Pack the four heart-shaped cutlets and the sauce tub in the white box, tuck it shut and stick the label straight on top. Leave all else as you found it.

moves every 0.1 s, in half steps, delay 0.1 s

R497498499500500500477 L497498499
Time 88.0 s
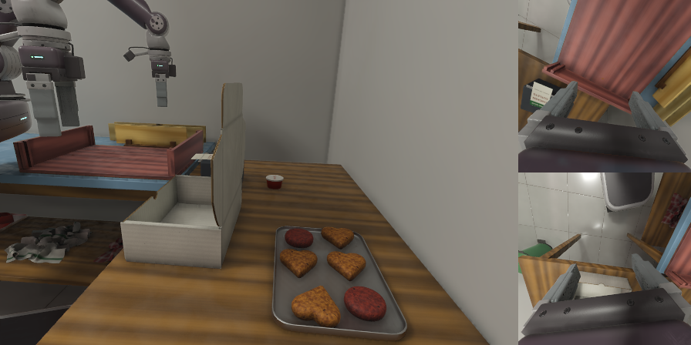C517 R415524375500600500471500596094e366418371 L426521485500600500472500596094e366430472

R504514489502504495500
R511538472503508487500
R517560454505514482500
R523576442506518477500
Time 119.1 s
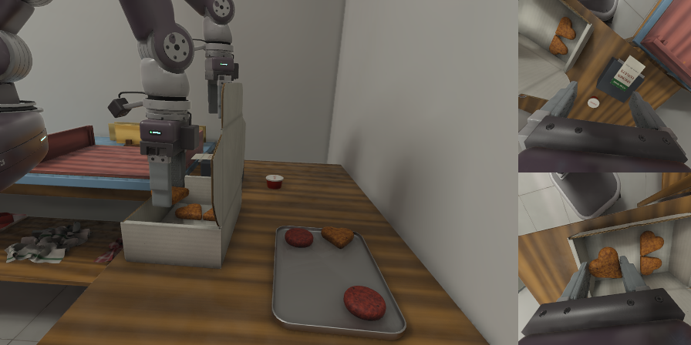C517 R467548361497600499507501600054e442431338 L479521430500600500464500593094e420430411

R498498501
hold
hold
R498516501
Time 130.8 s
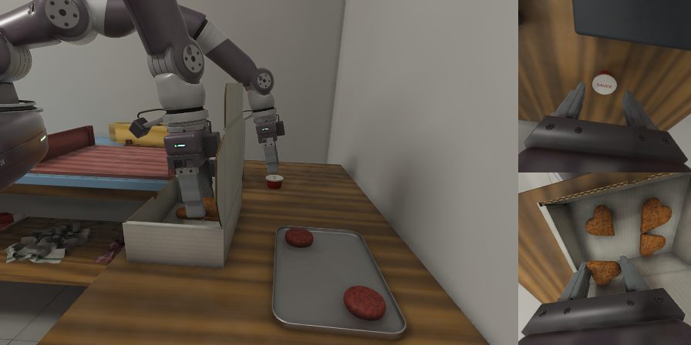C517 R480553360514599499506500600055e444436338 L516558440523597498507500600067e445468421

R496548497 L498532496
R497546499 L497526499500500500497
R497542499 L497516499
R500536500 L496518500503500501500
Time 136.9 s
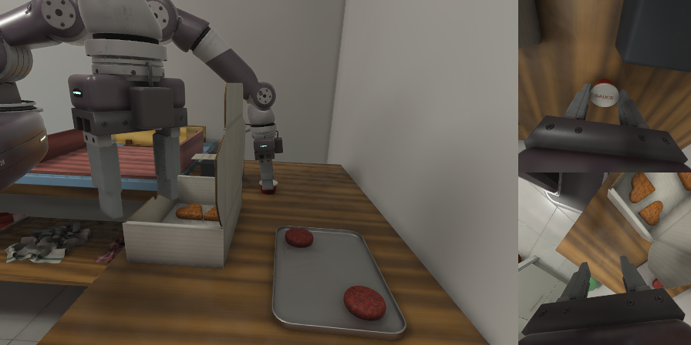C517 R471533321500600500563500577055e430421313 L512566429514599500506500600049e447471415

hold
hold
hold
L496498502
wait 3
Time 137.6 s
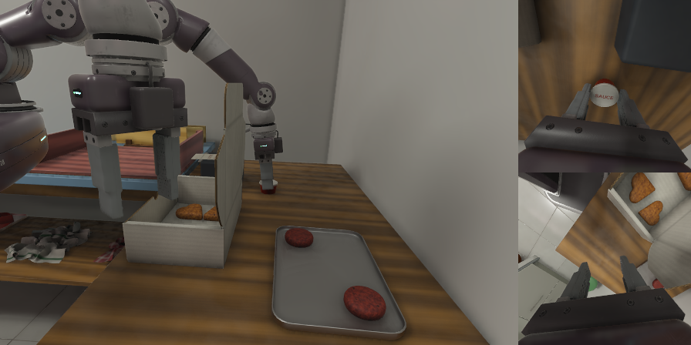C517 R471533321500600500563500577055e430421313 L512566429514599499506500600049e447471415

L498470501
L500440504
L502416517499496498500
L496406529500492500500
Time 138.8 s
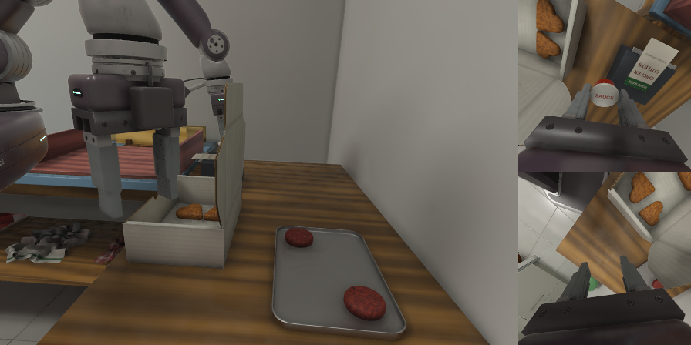C517 R471533321500600500563500577055e431421313 L483540425514599503482500598049e426437411

L463508393498498501500
L475508390
L483508388
L484508392
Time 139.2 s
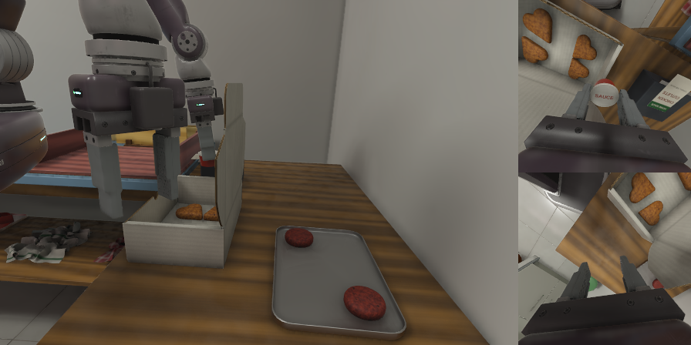C517 R471533321500600500563500577055e431421313 L476541402514599503480500598049e421433400

L485508411
L491506436500500500500
L495502462
L497500484
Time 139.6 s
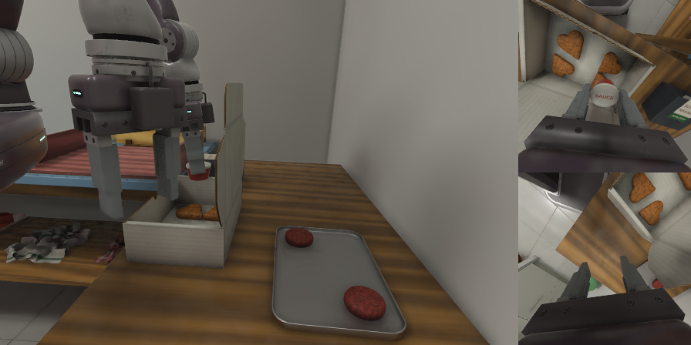C517 R471533321500600500563500577055e431421313 L474543385514599504480499598049e421433390

hold
hold
hold
B500502496
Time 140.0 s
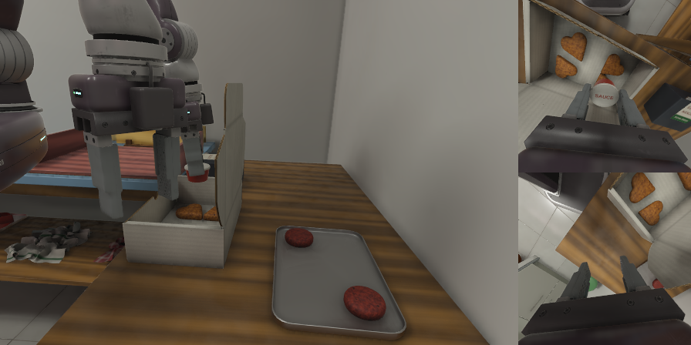C517 R471533321500600500563500577055e431421313 L474543384514599503480500598049e421433389

L497498499 B500509485
B499518470
R496496504500500500500 B499527455
B500534443
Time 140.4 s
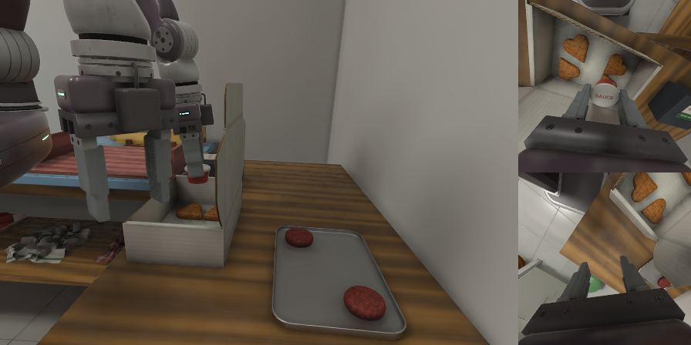C517 R468533320500600500568500573055e428421314 L474543383514599502487499599049e421433391

R497498504 B501540434
B501542430
B500542430
B500539434
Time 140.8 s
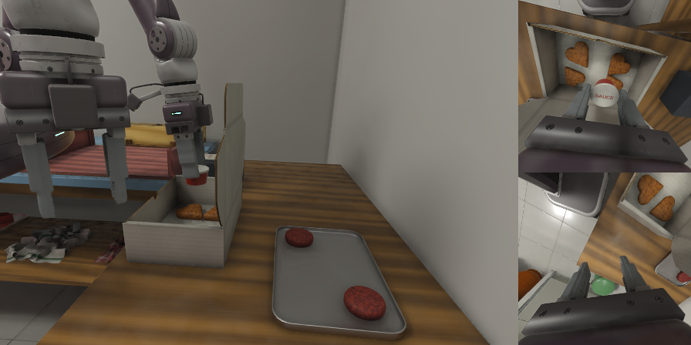C517 R455533319500600500581500559055e416421320 L474543380514599499506500600049e424433397

B500535441
B500528452
B500520466
B500510483
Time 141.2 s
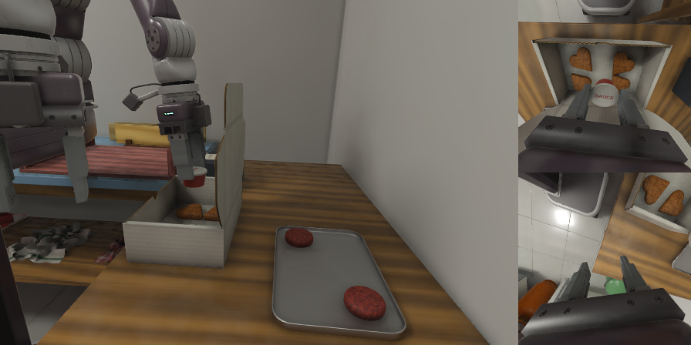C517 R445533320500600500590500544055e405421328 L473543377514599497523500597049e427433402

hold
hold
hold
hold
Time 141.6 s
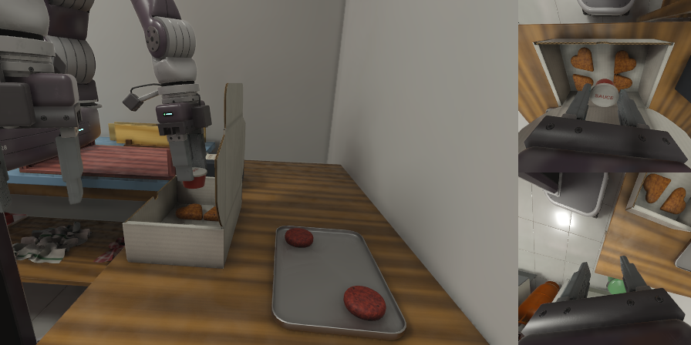C517 R444533320500600500590500543055e404421330 L473543376514599497524500597049e428433403

hold
R519496506506506499500 L502518499
R542494508514512497500 L504540494500498500500
R564494508521518497500 L504552494
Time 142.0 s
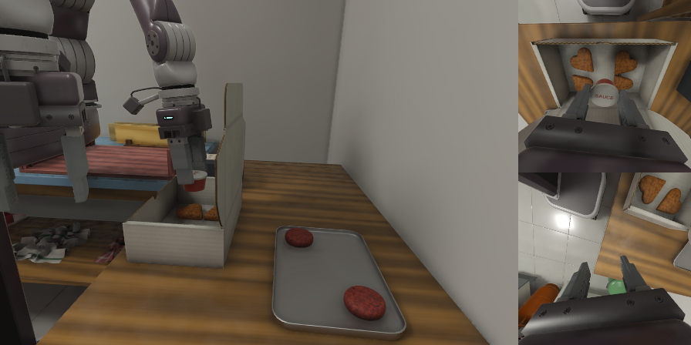C517 R447533321500600503592498540055e405421329 L474546376514599497524500597049e429434402

R576494509524522495500 L501552497
R580492512526524494500 L499550498497500499500
R579490515526524494500 L496550502
R580490514527524496500 L496544502
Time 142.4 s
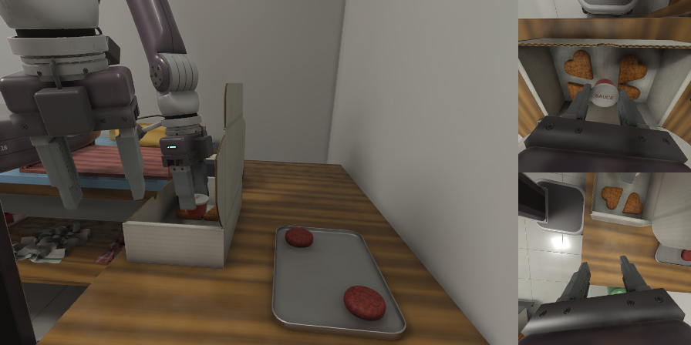C517 R463532323505598520597490524055e414424325 L474558374513599496523500597049e434441398

R580490514527524496500 L498538501
R581490511526524494500 L498524501
R577490511523522493500 L499510503500500500512
R560492508520518495500
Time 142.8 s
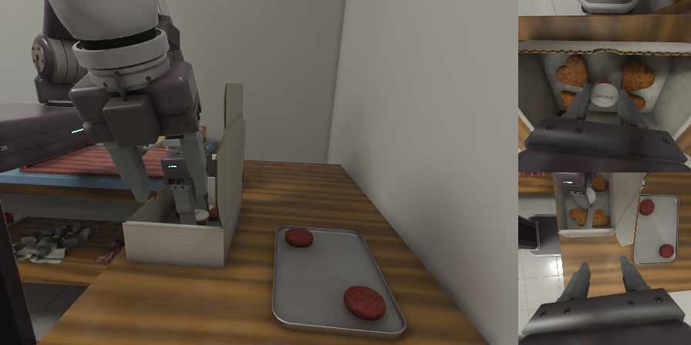C517 R481530325513592537599485504055e424430321 L474565375514599496523500597050e438447396

R541492506513512496500
R522494505508508498500
R509496505504504498500
R502498504 L498498501
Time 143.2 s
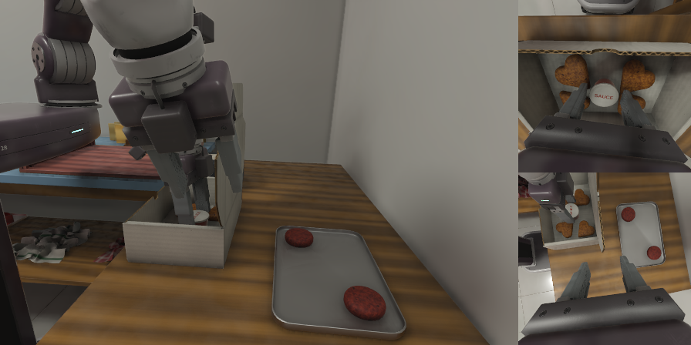C517 R489529326517588544598483495055e429434318 L474565375513599496523500597061e438447396

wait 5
R496498502
hold
hold
hold
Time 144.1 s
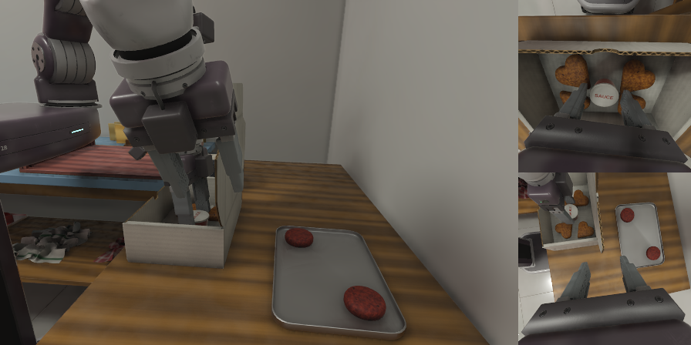C517 R489529326518588544598483494055e429434318 L474565375513599496523500597061e438447396

L498468501
L497436504500498500497
L499418516498494501500
L503416534496488502500
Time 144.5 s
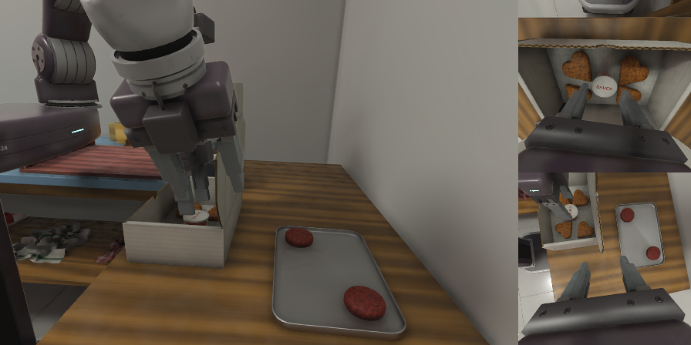C517 R489529326518588544598483494055e429434318 L474557375514599496522501597058e435443398

L508432561492480506500
L511452586488470508500
L515460598487466509500
L514460600487464509497
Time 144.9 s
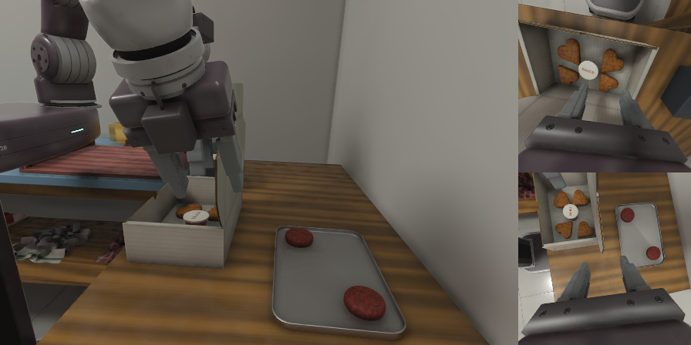C517 R489529326518588544598483494055e429434318 L477543389511599491505508600058e430433410

L513460598487464509497
L514462596488466508500
L516464590489466510500
L517466583489464510500
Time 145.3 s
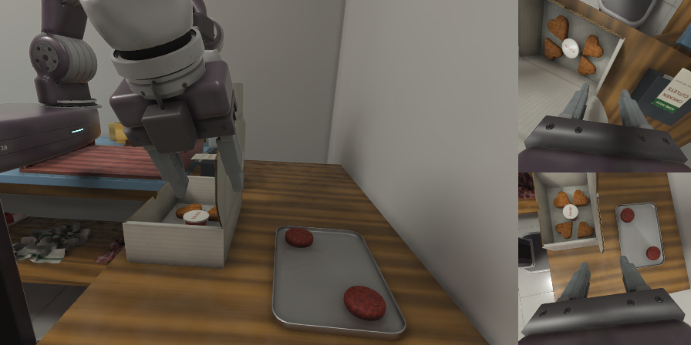C517 R489529326518588544598483494055e429434318 L480535410508598483479518596055e428428424

L518472569488464508500
L521478556487464509500
L525482541487464509500
R497498504 L525486528488466508500
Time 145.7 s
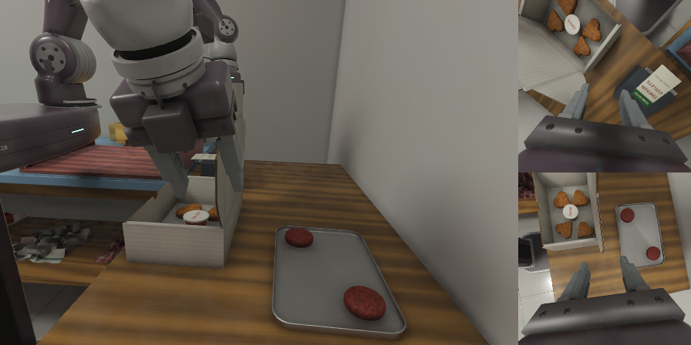C517 R489529326518588544598483494055e429434318 L485529424507597475454525585055e429427433

R498500523504500503500 L528490515488466508500
R496500546506500504500 L528494506487466506500
R497502566509500505500 L529498499487466506500
R495502576512498505500 L530498497486466507500
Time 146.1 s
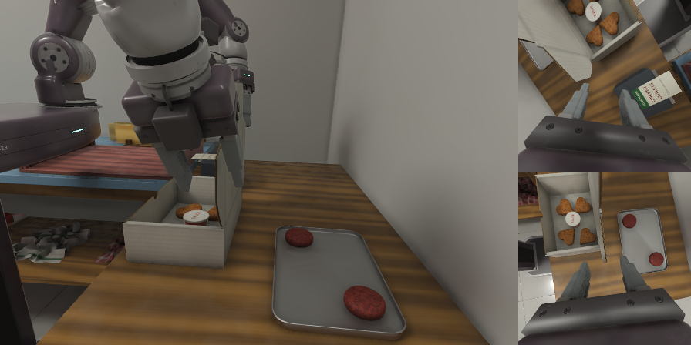C517 R489529333517587547599485494055e429434320 L491528426508594468432529568055e432430436

R494502579514498506500 L532496493486464507500
R496500578512498507497 L536496491488464508500
R496500564509498505500 L544496490488466508500
R497498548508500503497 L551496486486466507500
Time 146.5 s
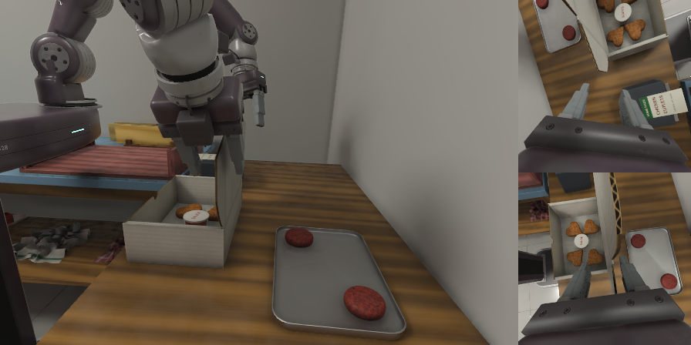C517 R489530349511584554599490494052e432435326 L499528425511592461415529544055e437433438

R498498528 L547498477487468504500
R497498508503500501497 L535500467490470503500
R497498499 L519502457496476502500
R496498497502500499497 L506504453498482501500
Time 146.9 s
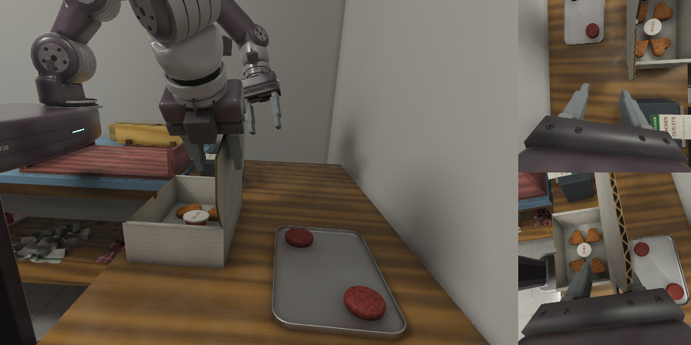C517 R488530354510582556599492494047e433436328 L508528419517589457406528521055e442436437

R497498499 L497502468499490498500
R498498501500500500497
R498498501
R498498501500500500497
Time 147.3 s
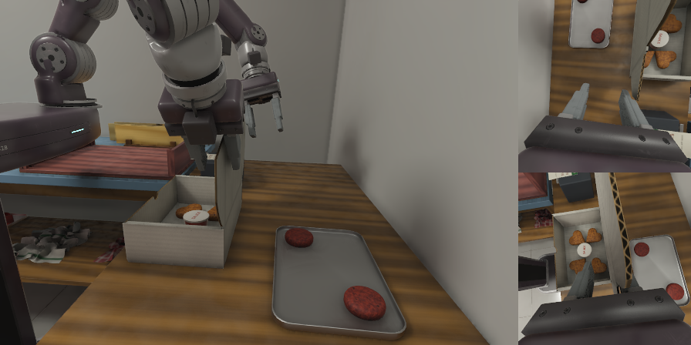C517 R488530354511582557599492494041e433436328 L509528414520589458405528515055e441436434

hold
R499498498500500500497
L499500498
R497498499499500498497 L498500496
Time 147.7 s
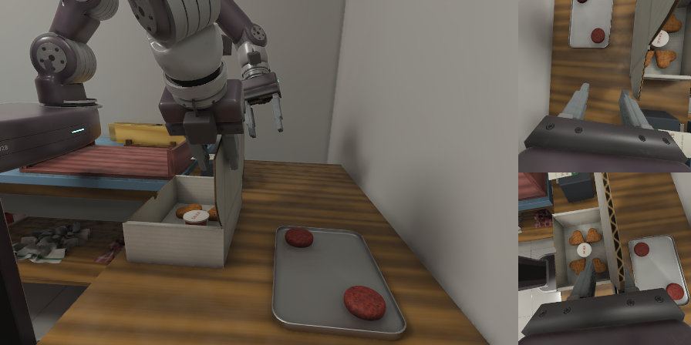C517 R489530354510582557599492494035e433436328 L509529414520588458405528515055e441436434

hold
R498498501500500500497
hold
R498498501500500500497
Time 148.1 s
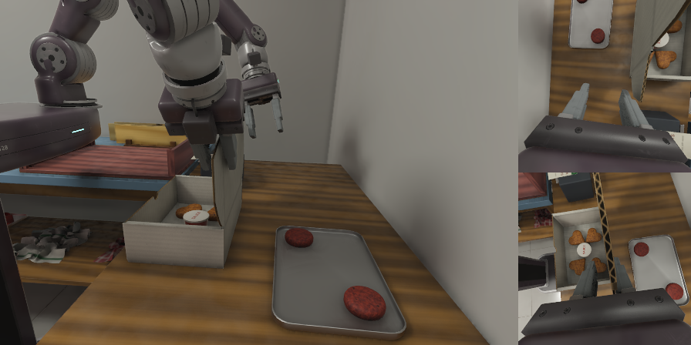C517 R488530354511582556599491494029e432436328 L509529413520588458405528515055e441436434

hold
R497498499500500500497
hold
R497500499500500500497
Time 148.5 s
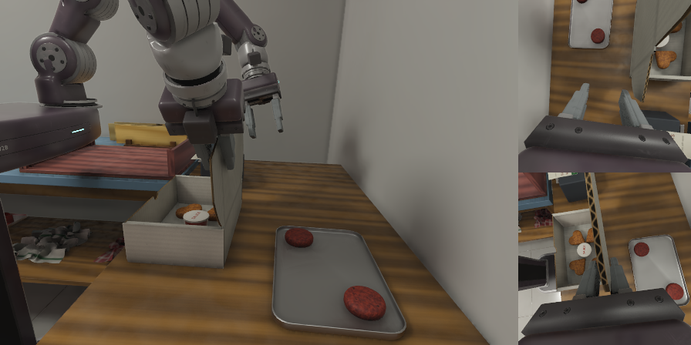C517 R488530354511582556599491494023e433436328 L509529413520588458405528515055e441436434

hold
R498498501500500500497
hold
R497498499500500500497
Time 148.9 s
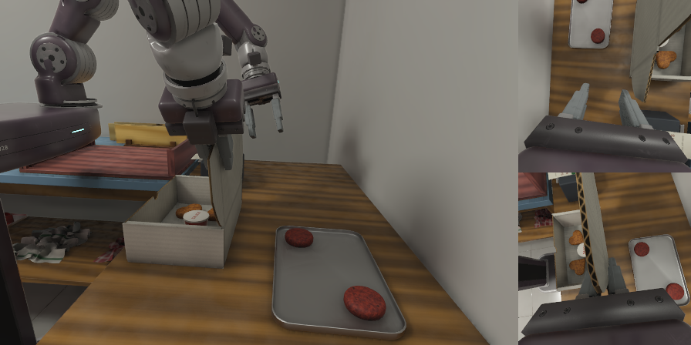C517 R488530354510582556599492494017e433436328 L509529413520588458405528515055e441436434

hold
R497498499502500499497
hold
R498498501499500498497
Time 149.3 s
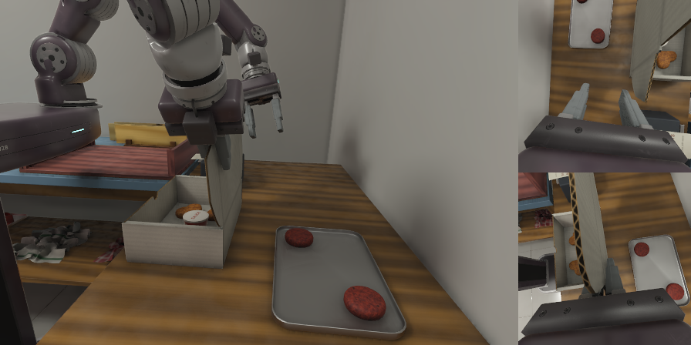C517 R488530354511582557599492494012e433436328 L509529413520588458405528515055e441436434

hold
R498498501500500500497
hold
hold
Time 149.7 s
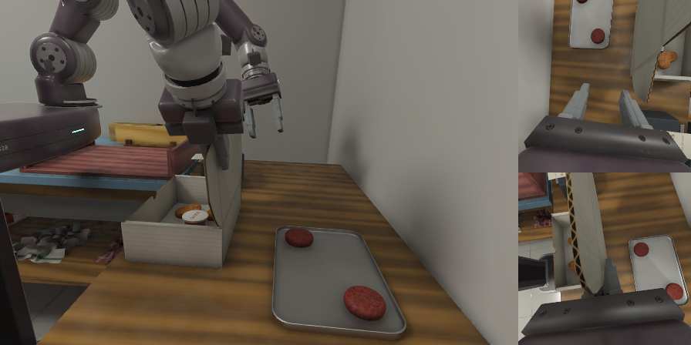C517 R488530354511582557599491494007e432436328 L509529413520588458405528515055e441436434

L478498500500504500500
L448498499498508501500
L438500488496510500500
L442502473494510501500
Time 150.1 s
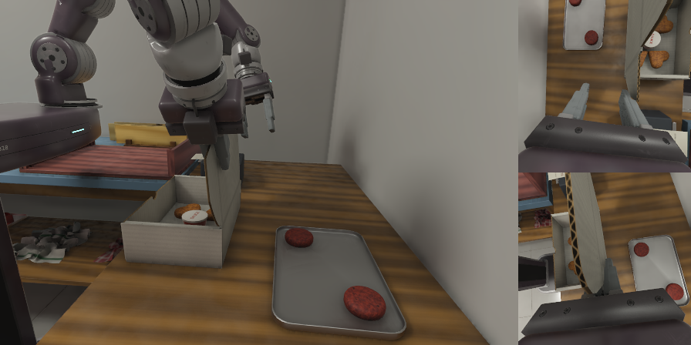C517 R488530354511582557599491494007e432436328 L502529413518588456406529518055e439434434

L455502460491508504500
L469504451489504510500
L481504452486498512500
L490502458484494512460
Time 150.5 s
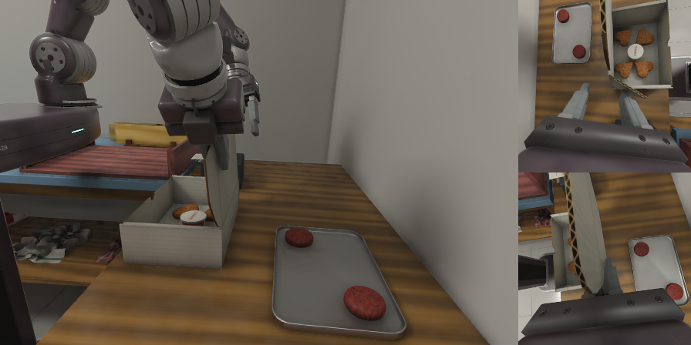C517 R488530354510582557599491494007e433436328 L494530405512586450406526521055e436432432

L494504465485490514460
L494502470487486515474
L496500473491486518500
R496500506500498500500 L495500471495488521500
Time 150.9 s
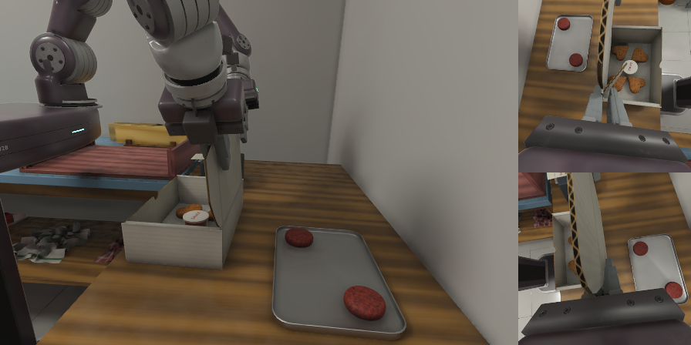C517 R489530353511582556599491493007e432436328 L492531399508582443402517511014e438434431

R496500511 L496500473498492514500
hold
hold
hold
L498502483501500502536
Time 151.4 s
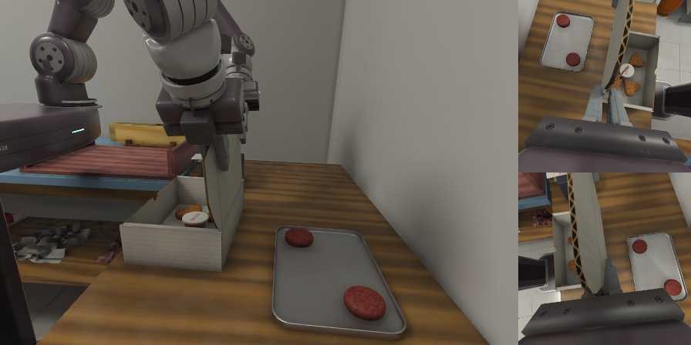C517 R489530352512582556599491492007e432436327 L492530397504582442401510506014e440435430

hold
L498502483500502500500
hold
hold
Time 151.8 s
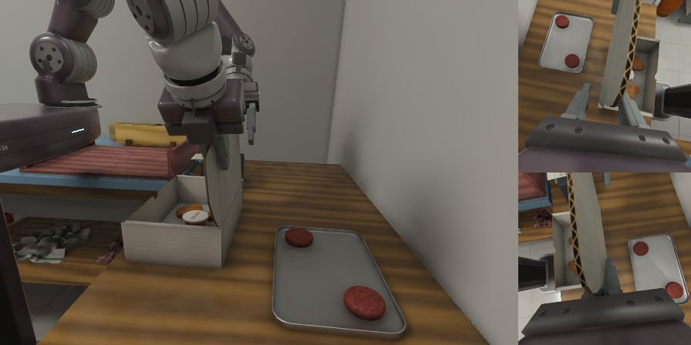C517 R489530354511582557599491493007e433436328 L492531395503582443401509506050e440435429

hold
L498498501500500500462
hold
hold
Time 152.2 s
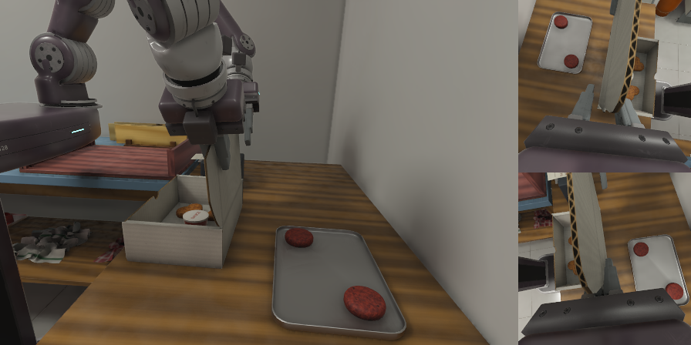C517 R489530354511582557599491493007e433436328 L492531395503582443401508507023e440435429

L500498500499498498497
hold
L498498501500500500500
hold
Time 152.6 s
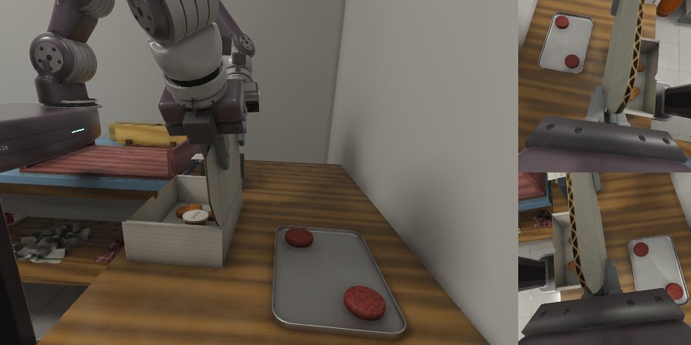C517 R489530354511582557599491493007e433436328 L492531395504582442401509506010e440435429

hold
hold
R497498499500498500540 L498498501499500498497
R497498499500498500540 L498498501499500498508
R497498499500500500540 L500498500
